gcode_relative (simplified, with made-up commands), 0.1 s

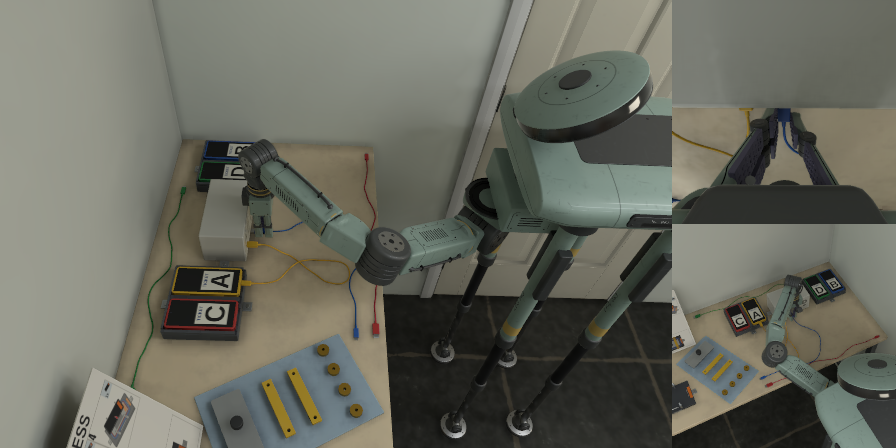R 778 -29 898, -1 0 -100, 0 -100 0, 15. Base. Camera 648 881 1983, -4 -65 -76, -100 0 5

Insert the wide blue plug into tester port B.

G91 G1 X2.5 Y0.0 Z0.0 A-0.1 B-0.2 C0.0 S0.0
